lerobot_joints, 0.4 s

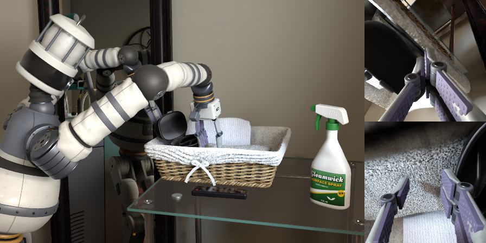R joints 152 21 50 72 -49 -69 7, 552 -137 945, 23 12 -97, -48 88 0, 46. L joints 151 28 79 96 -67 -77 67, 453 47 1009, 32 -21 -92, 4 98 -21, 0. Torso joints 384. Camera -214 -1315 1313, 48 85 -21, 87 -50 -3
{"right_j1.pos": 151.6, "right_j2.pos": 20.7, "right_j3.pos": 50.1, "right_j4.pos": 71.6, "right_j5.pos": -49.3, "right_j6.pos": -68.8, "right_j7.pos": 6.8, "right_grip.pos": 38, "left_j1.pos": 151.2, "left_j2.pos": 27.6, "left_j3.pos": 79.4, "left_j4.pos": 95.9, "left_j5.pos": -66.8, "left_j6.pos": -76.5, "left_j7.pos": 67.4, "left_grip.pos": 0, "t1.pos": 383.8}

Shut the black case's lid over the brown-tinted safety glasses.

{"right_j1.pos": 151.5, "right_j2.pos": 20.7, "right_j3.pos": 50.1, "right_j4.pos": 71.5, "right_j5.pos": -49.2, "right_j6.pos": -68.8, "right_j7.pos": 6.7, "right_grip.pos": 38, "left_j1.pos": 151.1, "left_j2.pos": 24.6, "left_j3.pos": 79.6, "left_j4.pos": 91.9, "left_j5.pos": -66.2, "left_j6.pos": -77.0, "left_j7.pos": 66.5, "left_grip.pos": 0, "t1.pos": 383.7}
